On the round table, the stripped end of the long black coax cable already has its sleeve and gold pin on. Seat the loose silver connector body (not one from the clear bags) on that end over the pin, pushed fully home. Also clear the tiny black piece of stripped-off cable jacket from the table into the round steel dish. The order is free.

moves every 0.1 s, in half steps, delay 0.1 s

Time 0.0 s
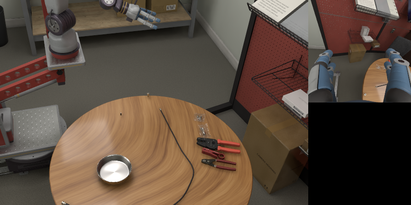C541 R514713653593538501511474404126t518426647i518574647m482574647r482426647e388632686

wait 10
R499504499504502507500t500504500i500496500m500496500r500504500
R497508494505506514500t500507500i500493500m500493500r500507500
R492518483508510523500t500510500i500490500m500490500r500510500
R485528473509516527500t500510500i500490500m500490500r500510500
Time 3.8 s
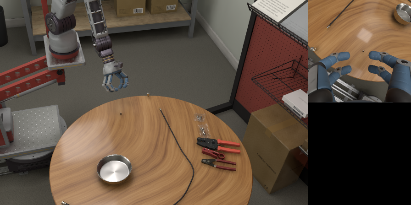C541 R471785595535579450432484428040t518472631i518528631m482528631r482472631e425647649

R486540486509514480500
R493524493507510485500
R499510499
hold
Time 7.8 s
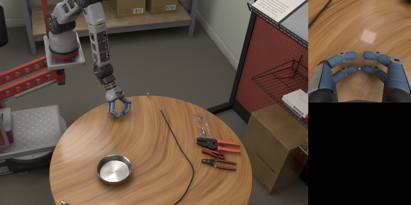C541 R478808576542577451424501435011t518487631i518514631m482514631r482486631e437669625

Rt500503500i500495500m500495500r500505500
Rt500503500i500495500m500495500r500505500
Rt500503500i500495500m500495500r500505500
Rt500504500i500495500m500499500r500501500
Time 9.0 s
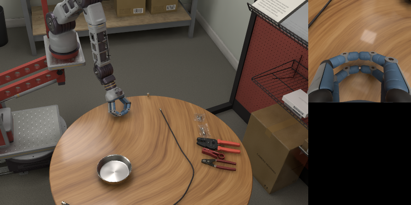C541 R478808576542577451424501435000t518492630i518505630m482509631r482491631e437669625

R500478492
R500456480500502500500
R499438456499506499500
R500438434497508497500
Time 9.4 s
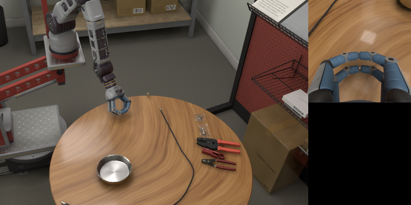C541 R478803574541577451423500436000t518492630i518505630m482509631r482491631e435666626

R500442414496510499500
R500452402496512499500
R500462397494512497500
R499470392494512497500
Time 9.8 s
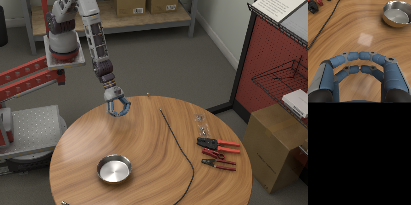C541 R477791553538574445418500443000t518492630i518505630m482509631r482491631e428662626

R500476394494510497500
R500480391496510496500
R500484391494510497500
R499490390494510497500
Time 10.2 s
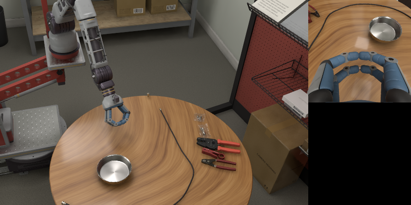C541 R477787534536572441415500448000t518492630i518505630m482509631r482491631e426665621

R500496391494508497500
R499500390494508497500
R502506390496508499500
R502510390497508497500
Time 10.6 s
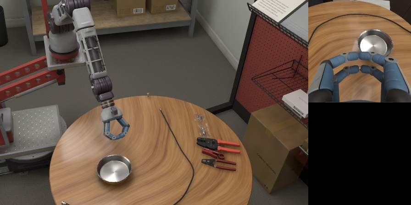C541 R477786508533569436411500454000t518492630i518505630m482509631r482491631e426677609

R502520393497506497500
R499524401496506499500
R500524428497504500500
R501516455499502499500
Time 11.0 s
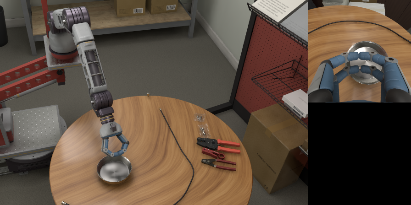C541 R477790490531568434409500457000t518492630i518505630m482509631r482491631e426689602

R499512470499502499500
R498516472
R499522467501502499500
R501528466
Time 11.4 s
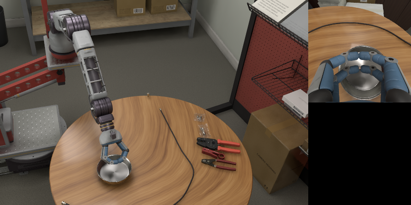C541 R477793484530568433409500459000t518492630i518505630m482509631r482491631e427697598

R500534469503500500500
R502538476504500501500
R503538483
R503534489503500503500
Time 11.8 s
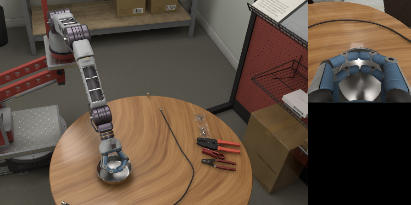C541 R478801478529570435409501459000t518492630i518505630m482509631r482491631e427709593

R500520494
hold
R500498500
hold
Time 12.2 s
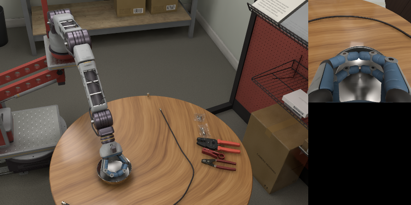C541 R478804477529571435409500459000t518492630i518505630m482509631r482491631e428712592

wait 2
Rt500498500i500502500m500500499r500500499
Rt500494501i500508501m500505500r500495500
Rt500492501i500510501m500507500r500493500
Rm500507500r500493500
Rt500497500m500504500r500496500
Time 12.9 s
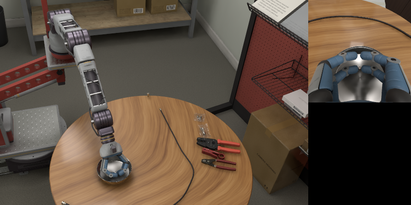C541 R478804477529571435409500459009t518487631i518511630m482512630r482488630e428712592

Ri500502500
hold
hold
hold
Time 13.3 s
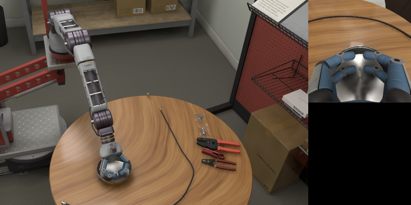C541 R478804477529571435409500459016t518484631i518516631m482516631r482484630e428712592

hold
hold
hold
hold
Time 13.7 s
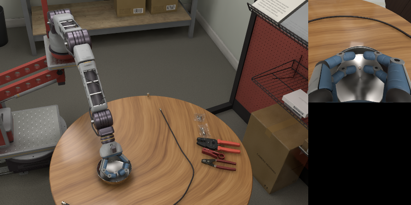C541 R478804477529571435409500459016t518484631i518516631m482516631r482484630e428712592

R507480507503500500500t500498500i500502500m500502500r500498500
R514460517504498501500t500494500i500506500m500506500r500494500
R530444540506494503500t500491500i500509500m500509500r500491500
R544450563510492504500t500491501i500509500m500509500r500491500
R555454580511490506500t500494500
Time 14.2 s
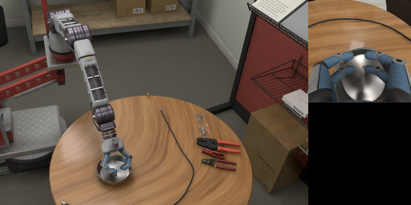C541 R480797481529572437409500458026t518479631i518520631m482521631r482479631e428706595

R557464587511488506500
R557472593511486506500
R554478596511486506500i500501500
R552482597513486507500
